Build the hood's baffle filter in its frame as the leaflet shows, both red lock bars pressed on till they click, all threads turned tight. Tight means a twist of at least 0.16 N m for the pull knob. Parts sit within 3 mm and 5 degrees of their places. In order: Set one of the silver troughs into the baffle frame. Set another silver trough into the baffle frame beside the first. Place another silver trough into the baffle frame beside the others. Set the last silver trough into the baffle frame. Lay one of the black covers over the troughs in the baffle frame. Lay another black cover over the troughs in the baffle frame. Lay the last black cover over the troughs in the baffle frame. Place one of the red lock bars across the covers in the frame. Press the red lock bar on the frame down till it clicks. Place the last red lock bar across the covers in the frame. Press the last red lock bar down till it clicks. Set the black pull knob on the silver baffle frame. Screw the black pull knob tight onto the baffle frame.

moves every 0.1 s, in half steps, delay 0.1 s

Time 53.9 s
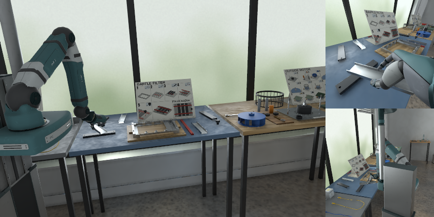C515 R397619593466578552584500555022t515520624i515570625m507544563e389493537

hold
R523500507500504500500 B500500500
R548500515500510500500
R573500524500514500500
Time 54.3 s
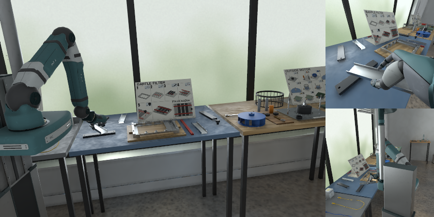C515 R400619594467578553585500553023t514520624i515570625m507545562e391493536

R589498528500516500500
R602498531500518500500
R606498530500518500500
R608500532500516500500
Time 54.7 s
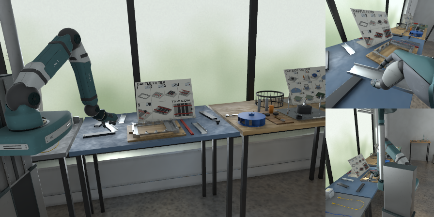C515 R418619600473578556590501543023t514520624i515570625m507545562e399496535

R608498532500516500500
R608498532500516500500
R609498530500514500500
R609498530500514500500
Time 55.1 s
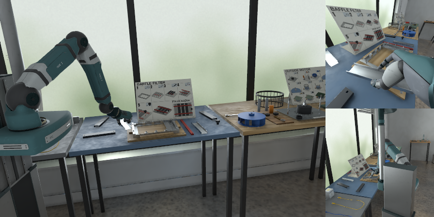C515 R440619607479578559595501533023t514520624i515570625m507545562e407500534

R609498530500512500500
R609498530500512500500
R608498529502512499500
R608498529502512499500
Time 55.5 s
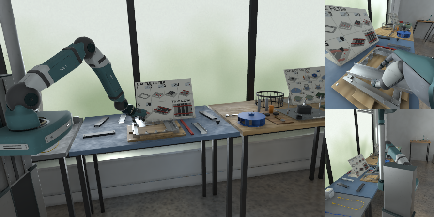C515 R462619614484578560597502524023t514520624i515570625m507545562e415508534

R606502530500510500500
R597512528500508500500
R583524523502508499500
R551534513t502513498
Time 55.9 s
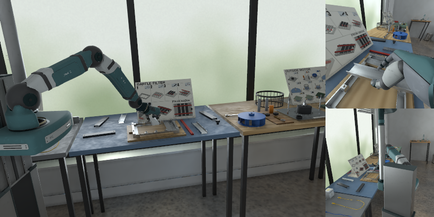C515 R482621621488578561598502518023t514520624i515570625m507545562e422520534

R522536502
R505524496
R500510497
hold
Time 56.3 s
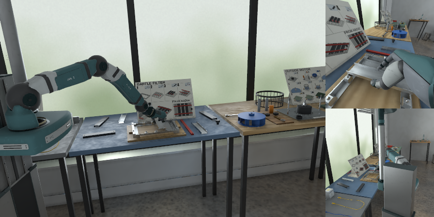C515 R486627622489578561599501516023t515520624i515570625m507545562e423526535

hold
hold
R499504498500502503500
R499508498
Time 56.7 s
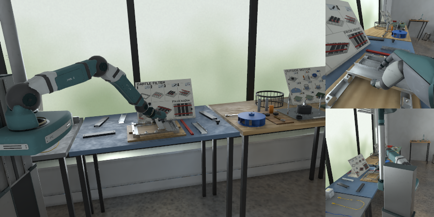C515 R486627622489578562599501516023t515520624i515570625m507545562e423526535

R499510498499502506500
R500510500
R500510500500502503500
R500508500
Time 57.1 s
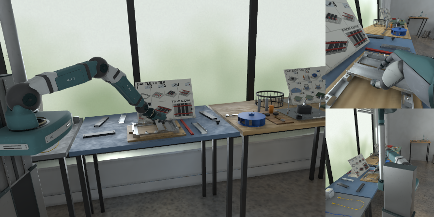C515 R486630622488578561599504514023t515520624i515570625m507545562e423528535

R500506500
R500504500
R500504500
R501506502
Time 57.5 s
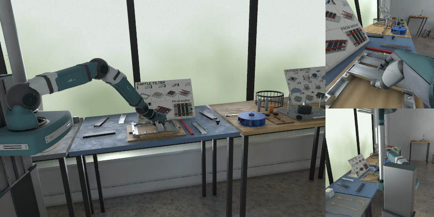C515 R486631622488578561599505514023t515520624i515570625m507545562e424529535

R500508500
R500508500
R499508498
R499510498
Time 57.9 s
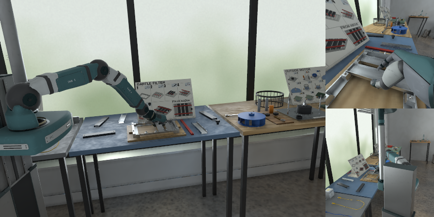C515 R486632622488578561599505514023t515520624i515570625m507545562e424530536

R499510498
R502510499
hold
hold
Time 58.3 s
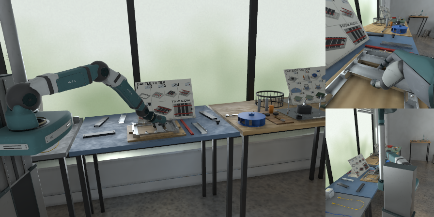C515 R486634622488578562599504514023t515520624i515569625m507545562e424532536

R499502498
hold
Rt501511498i501491498
R497500500t500504500i500497500
R494498499t500499500i500501500
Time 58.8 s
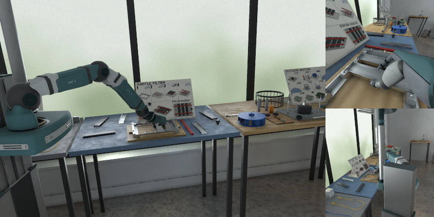C515 R486634622488578562599504514023t515520624i515570625m507545562e424532536

Rt500497500i500503500
R497496500t500495500i500504500
R497484500t500496500
R500470500500500500500t500499500
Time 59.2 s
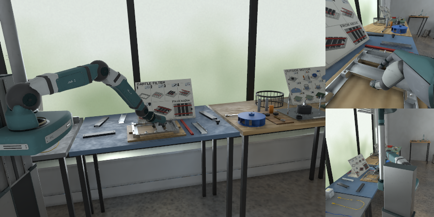C515 R486634622488578562599505514029t515516624i515574625m507545562e424531536

R500454500i500502500m500499504
R500446500i500502500m500498507
R500444500500498497500i500502500m500499508
R498452501499496496500m500500506
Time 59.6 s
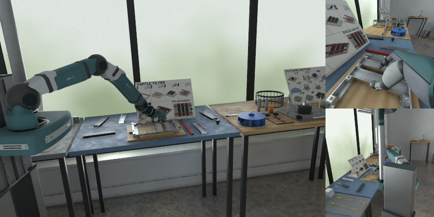C515 R486623622488578562599504515030t515516624i515577625m507543569e422522534

R498470501501496494500m500500505
R498488501501496494500
hold
R500500500499498498500
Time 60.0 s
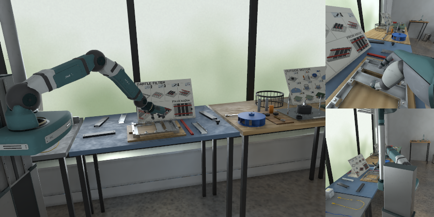C515 R486619622489578561599500517030t515516624i515577625m507543574e422519534

hold
hold
hold
B507500498
B519500496
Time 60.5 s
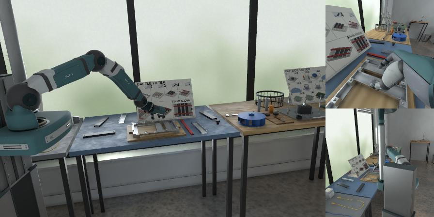C515 R486619622489579561598500517030t515516624i515577625m507543574e423519534

B533500491
B545499487
B555499484
B562499484
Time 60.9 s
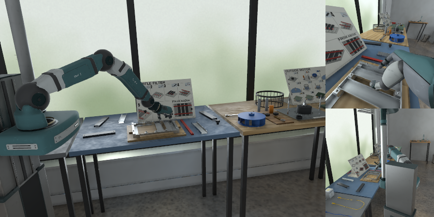C515 R504619617491579561599500515030t515516624i515577625m507543574e441519530

B565499484
B566499483
B564499484
B558499486
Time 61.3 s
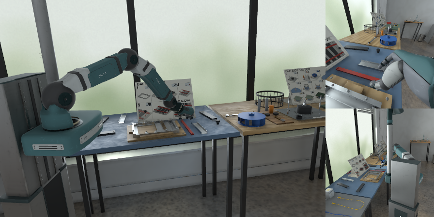C515 R536619608493579561599500511030t515516624i515577625m507543574e470519523

B548499488
B537499491
B525500495
hold
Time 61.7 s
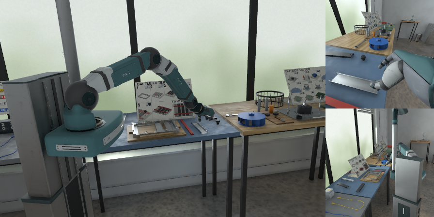C515 R560619599495579562600500507030t515516624i515577625m507543574e488519518

hold
hold
hold
hold
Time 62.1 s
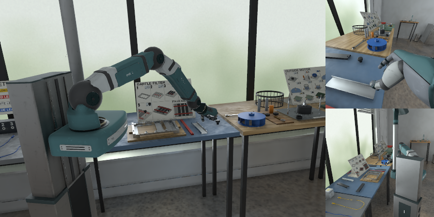C515 R560619599496579562600500507030t515516624i515577625m507543574e488519518

hold
hold
R491498520500496500500t500495500i500506500
R481500543500494500500
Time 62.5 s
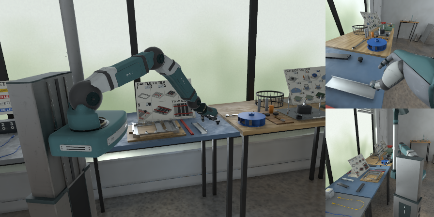C515 R561619599496579562600500507030t515516624i515577625m507543574e488519518

R467500568500490500500i500505500
R458502582500488500500t501498500
R458506585500486500500
R462516577500488500500
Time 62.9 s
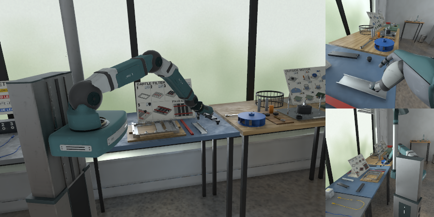C515 R555619612491579561599500514037t515511624i515583625m507543574e485524523

R475526551502492499500
R489532522
R497522505
R500508500
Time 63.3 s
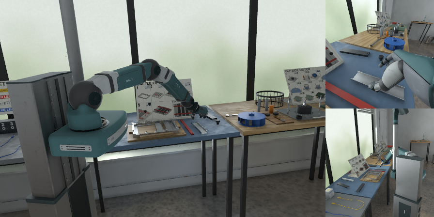C515 R549625623488579561598500520038t515511624i515583625m507543574e483534527

R499502498
hold
hold
hold
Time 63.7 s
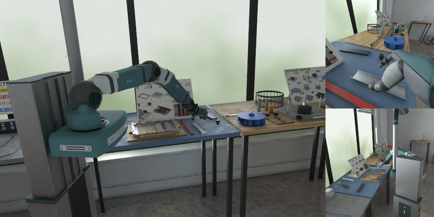C515 R549625623488578561598500519038t515511624i515583625m507543574e483534527

hold
R502500499
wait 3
R497516500
R497534500
R498546501
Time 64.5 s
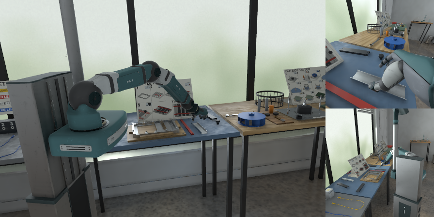C515 R549628622488579561598500520038t515511624i515583625m507543574e483537528

R501546502
R500540500
R499532498
R499518498
